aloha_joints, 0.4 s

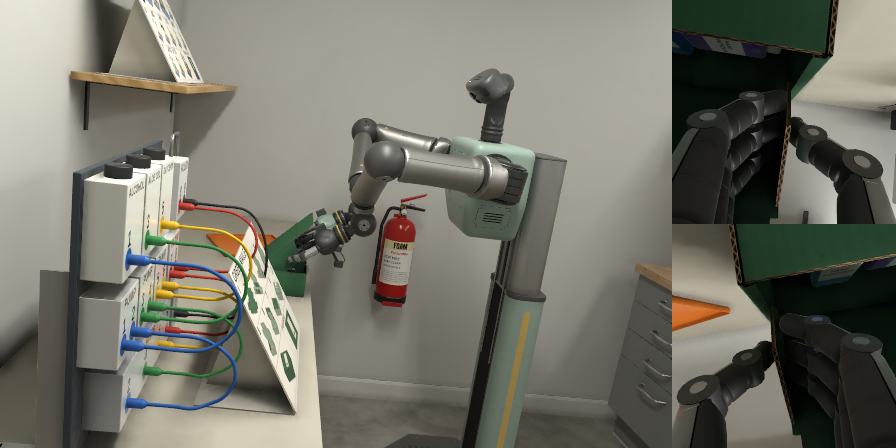R joints 103 26 -129 121 -47 -65 87, 599 -109 966, 85 6 -53, 0 99 11, 4, tips 0 -14 145, 23 6 146, 0 7 146, -23 9 147. L joints 97 21 -120 116 -67 -63 100, 606 91 965, 84 0 -54, -4 100 -6, 0, tips 0 8 144, 23 -5 146, 0 -6 146, -23 -7 146. Torso joints 761. Base. Camera 612 1803 1451, -7 -98 -21, -99 4 13
[1.694, 0.359, -2.095, 2.026, -1.173, -1.101, 1.744, 0.00, 0.000, 0.008, 0.144, 0.023, -0.005, 0.146, 0.000, -0.006, 0.146, -0.023, -0.007, 0.146, 1.790, 0.452, -2.250, 2.115, -0.812, -1.126, 1.511, 0.03, 0.000, -0.014, 0.145, 0.023, 0.006, 0.146, 0.000, 0.007, 0.146, -0.023, 0.009, 0.147, 0.761, 0.000, 0.000, 0.000]

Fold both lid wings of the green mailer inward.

[1.692, 0.359, -2.089, 2.023, -1.181, -1.098, 1.748, 0.00, 0.000, -0.021, 0.124, 0.023, 0.008, 0.139, 0.000, 0.009, 0.138, -0.023, 0.013, 0.135, 1.913, 0.590, -2.561, 2.223, 0.098, -1.040, 0.792, 0.32, 0.000, -0.033, 0.145, 0.023, 0.028, 0.147, 0.000, 0.027, 0.146, -0.023, 0.028, 0.147, 0.761, 0.000, 0.000, 0.000]
